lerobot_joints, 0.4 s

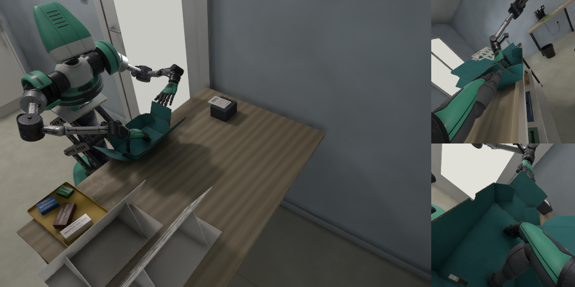R joints 107 42 -106 94 122 -48 -53, 516 -54 835, 2 3 -100, 1 100 3, 96, tips 16 -10 122, 21 106 124, 4 106 125, -13 107 121, -28 105 102. L joints 16 44 12 109 100 -85 -55, 454 255 874, 12 -37 -92, -30 87 -38, 29, tips 55 -104 74, 27 -145 96, 3 -153 103, -17 -145 97, -40 -123 85. Torso joints 178. Base. Camera 1517 -764 1931, -42 59 -69, 82 57 -1
{"right_j1.pos": 106.6, "right_j2.pos": 41.9, "right_j3.pos": -106.1, "right_j4.pos": 94.2, "right_j5.pos": 122.4, "right_j6.pos": -48.3, "right_j7.pos": -52.5, "right_grip.pos": 100, "right_thumb_x.pos": 15.7, "right_thumb_y.pos": -10.1, "right_thumb_z.pos": 122.4, "right_index_x.pos": 21.2, "right_index_y.pos": 106.1, "right_index_z.pos": 124.0, "right_middle_x.pos": 4.3, "right_middle_y.pos": 106.4, "right_middle_z.pos": 125.4, "right_ring_x.pos": -12.6, "right_ring_y.pos": 107.2, "right_ring_z.pos": 121.4, "right_little_x.pos": -28.1, "right_little_y.pos": 104.6, "right_little_z.pos": 101.9, "left_j1.pos": 15.7, "left_j2.pos": 44.3, "left_j3.pos": 12.5, "left_j4.pos": 109.3, "left_j5.pos": 100.3, "left_j6.pos": -84.8, "left_j7.pos": -55.2, "left_grip.pos": 31, "left_thumb_x.pos": 55.0, "left_thumb_y.pos": -104.0, "left_thumb_z.pos": 74.3, "left_index_x.pos": 26.8, "left_index_y.pos": -144.5, "left_index_z.pos": 96.0, "left_middle_x.pos": 3.5, "left_middle_y.pos": -152.5, "left_middle_z.pos": 102.8, "left_ring_x.pos": -17.4, "left_ring_y.pos": -145.1, "left_ring_z.pos": 97.4, "left_little_x.pos": -40.2, "left_little_y.pos": -122.9, "left_little_z.pos": 85.1, "t1.pos": 178.5, "forward.pos": 0.0, "left.pos": 0.0, "turn_left.pos": 0.0}

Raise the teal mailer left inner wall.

{"right_j1.pos": 106.5, "right_j2.pos": 40.7, "right_j3.pos": -107.2, "right_j4.pos": 93.3, "right_j5.pos": 121.5, "right_j6.pos": -48.6, "right_j7.pos": -51.6, "right_grip.pos": 100, "right_thumb_x.pos": 16.2, "right_thumb_y.pos": -8.0, "right_thumb_z.pos": 122.5, "right_index_x.pos": 21.3, "right_index_y.pos": 106.3, "right_index_z.pos": 124.4, "right_middle_x.pos": 2.7, "right_middle_y.pos": 107.3, "right_middle_z.pos": 126.5, "right_ring_x.pos": -12.1, "right_ring_y.pos": 106.4, "right_ring_z.pos": 121.1, "right_little_x.pos": -28.1, "right_little_y.pos": 104.9, "right_little_z.pos": 102.5, "left_j1.pos": 30.2, "left_j2.pos": 42.6, "left_j3.pos": -1.4, "left_j4.pos": 104.8, "left_j5.pos": 100.6, "left_j6.pos": -88.2, "left_j7.pos": -55.3, "left_grip.pos": 29, "left_thumb_x.pos": 55.3, "left_thumb_y.pos": -103.9, "left_thumb_z.pos": 74.4, "left_index_x.pos": 26.5, "left_index_y.pos": -141.0, "left_index_z.pos": 99.1, "left_middle_x.pos": 4.2, "left_middle_y.pos": -153.7, "left_middle_z.pos": 101.4, "left_ring_x.pos": -17.4, "left_ring_y.pos": -144.8, "left_ring_z.pos": 97.6, "left_little_x.pos": -40.3, "left_little_y.pos": -123.0, "left_little_z.pos": 85.0, "t1.pos": 177.9, "forward.pos": -0.1, "left.pos": -0.1, "turn_left.pos": 0.0}
